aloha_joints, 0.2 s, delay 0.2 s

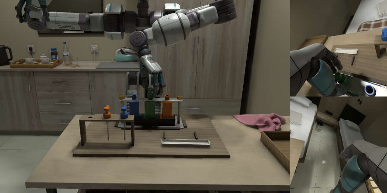R joints 110 88 -52 121 -103 99 -128, 532 -510 522, 0 0 -100, 91 -42 0, 119, tips 21 -14 152, 30 130 154, 6 130 155. L joints 123 28 -112 116 64 -96 133, 652 54 192, 0 0 -100, -73 -68 0, 44, tips 21 -25 153, 34 -89 155, 9 -89 154. Torso joints 486. Base. Camera 1794 46 535, -95 -2 -31, -2 100 0
[2.141, 0.484, -1.953, 2.027, 1.108, -1.669, 2.319, 0.37, 0.021, -0.025, 0.153, 0.034, -0.089, 0.155, 0.009, -0.089, 0.154, 1.915, 1.541, -0.906, 2.117, -1.790, 1.732, -2.237, 1.00, 0.021, -0.014, 0.152, 0.030, 0.130, 0.154, 0.006, 0.130, 0.155, 0.486, 0.000, 0.000, 0.000]

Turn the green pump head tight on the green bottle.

[2.197, 0.645, -2.009, 2.110, 0.955, -1.383, 1.907, 0.35, 0.021, -0.027, 0.153, 0.034, -0.089, 0.155, 0.009, -0.089, 0.154, 1.913, 1.540, -0.907, 2.115, -1.791, 1.731, -2.238, 1.00, 0.021, -0.014, 0.152, 0.030, 0.130, 0.154, 0.006, 0.130, 0.155, 0.486, 0.000, 0.000, 0.000]
